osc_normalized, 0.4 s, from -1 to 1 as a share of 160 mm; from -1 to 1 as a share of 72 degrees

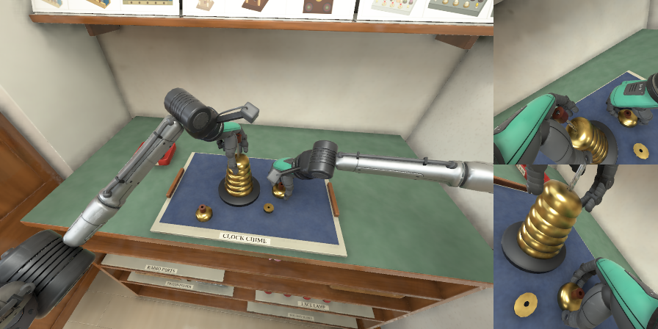R 547 -129 27, 0 -1 -100, 94 34 0, 45, tips 14 11 124, 24 71 125, 6 71 125, -10 42 56, -22 42 51. L 558 -6 142, -5 -22 -97, -97 26 -1, 71, tips 15 -3 124, 23 -89 125, 6 -89 125, -10 -40 66, -21 -39 59. Base. Camera 164 -4 482, 73 -4 -68, -5 -100 1

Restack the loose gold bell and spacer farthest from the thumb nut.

[-0.006, 0.001, 0.039, 0.000, 0.000, 0.000, 0.37, -0.004, 0.005, -0.006, 0.000, 0.000, 0.000, 0.000, 0.000, 0.000, 0.000, 0.000, 0.000, 0.000, 0.000, 0.000, 0.000, 0.000, 0.000, 0.000, 0.000, 0.000, -0.49, 0.000, 0.000, 0.000, 0.000, 0.000, 0.000, 0.000, 0.000, 0.000, 0.000, 0.000, 0.000, 0.000, 0.000, 0.000, 0.000, 0.000, 0.000]
